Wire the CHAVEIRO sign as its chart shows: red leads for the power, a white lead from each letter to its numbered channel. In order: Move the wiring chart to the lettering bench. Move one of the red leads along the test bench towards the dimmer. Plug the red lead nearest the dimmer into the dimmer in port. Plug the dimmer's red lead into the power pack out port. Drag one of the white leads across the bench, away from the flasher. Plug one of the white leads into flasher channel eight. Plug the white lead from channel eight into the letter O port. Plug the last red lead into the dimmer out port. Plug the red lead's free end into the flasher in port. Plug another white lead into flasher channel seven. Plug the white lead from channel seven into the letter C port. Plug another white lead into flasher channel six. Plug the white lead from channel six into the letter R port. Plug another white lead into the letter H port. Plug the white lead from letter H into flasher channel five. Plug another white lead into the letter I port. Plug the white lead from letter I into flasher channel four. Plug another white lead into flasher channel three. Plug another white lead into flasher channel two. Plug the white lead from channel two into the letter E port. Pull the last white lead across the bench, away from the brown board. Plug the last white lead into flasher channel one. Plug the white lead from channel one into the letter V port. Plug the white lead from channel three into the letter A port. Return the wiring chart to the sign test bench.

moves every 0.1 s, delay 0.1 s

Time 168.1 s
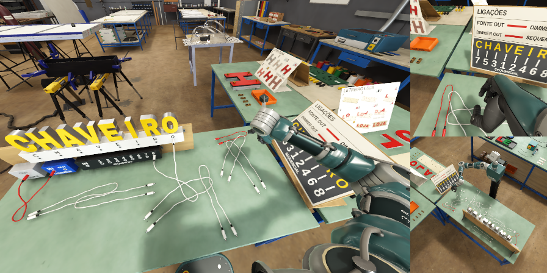C545 R556620367473580553595529504011t517529606i517566608m506544574r490540566l478539559e602582282 E489546

B506472500
B505476500
B504480500
B503484500
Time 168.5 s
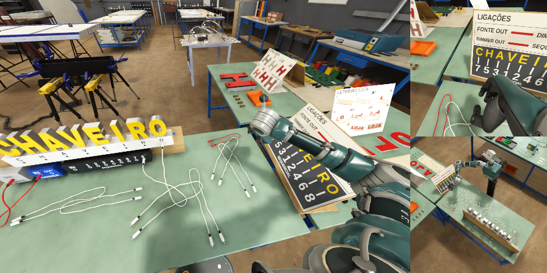C545 R556620367473580553595529504011t517529606i517566608m506544574r490540566l478539559e602582282 E489546

B502489500
B501494500
hold
hold
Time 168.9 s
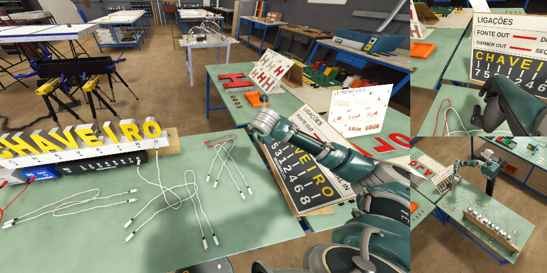C545 R556620367473580553595529504011t517529606i517566608m506544574r490540566l478539559e602582282 E489546

hold
hold
hold
hold
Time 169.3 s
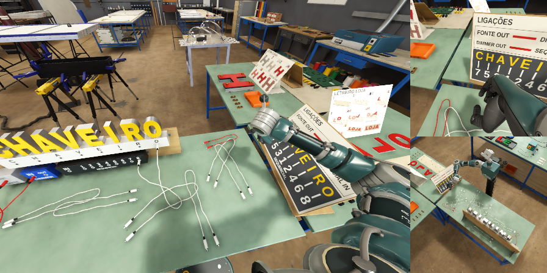C545 R556620368473580553596529504011t517529606i517566608m506544574r490540566l478539559e602582282 E489546

hold
R497498501500494499500
R494498503501488498500
R493499505501485498500
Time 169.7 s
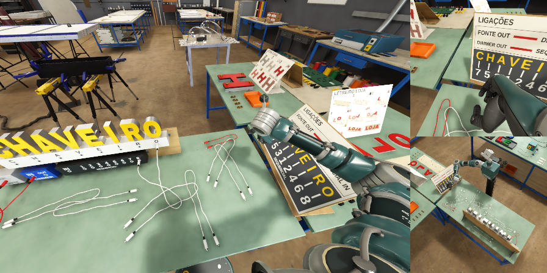C545 R556620368472581552595529507011t517529606i517566608m506544574r490540566l478539559e603582282 E489546

R492502506501483497500
R491504507502482497500
R490505508502482498500
R490506508502482498500
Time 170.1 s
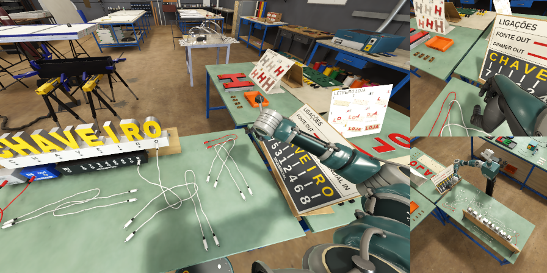C545 R553621371463581545592525531011t517529606i517566608m506544574r490540566l478539559e604581280 E489546

R489507508502482498500
R488507508503482498500
R488507509503482498500
R488508509503482498500
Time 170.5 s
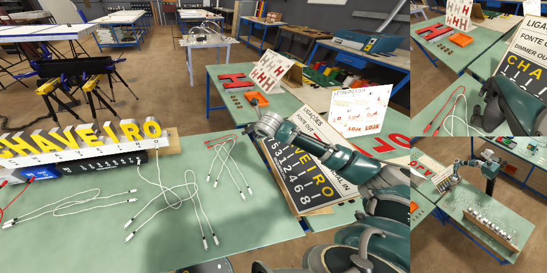C545 R548625375454581536581521555011t517529606i517566608m506544574r490540566l478539559e604581280 E489546

R489509509503482498500
R488509509503482498500
R488509509503482499500e498499504
R487510509503482499500e496501506
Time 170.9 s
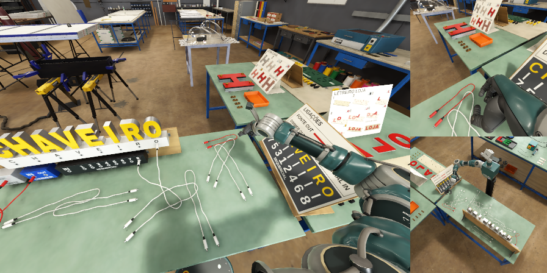C545 R543629379448582525563517576011t517529606i517566608m506544574r490540566l478539559e603583281 E489546

R488510509503482499500
R487511509503482499500
R487510509504482499500
R487512508503482500500
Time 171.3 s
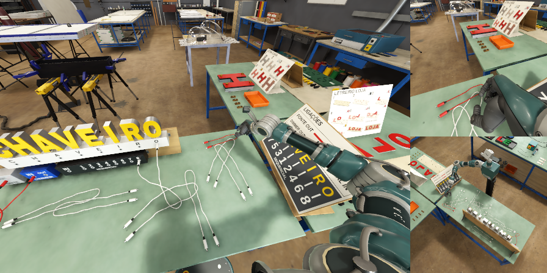C545 R538634383444582513540513591011t517529606i517566608m506544574r490540566l478539559e601584284 E489546

R487512509503482500500
R487513509504482500500
R486513509504483500500
R486514508503483500500
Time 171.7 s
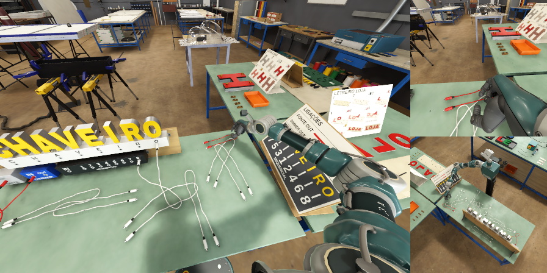C545 R532639387442581501514509599011t517529606i517566608m506544574r490540566l478539559e596587289 E489546

R486514508504482500500
R486515508504482500500
R485517507503482500500
R485518506503482500500
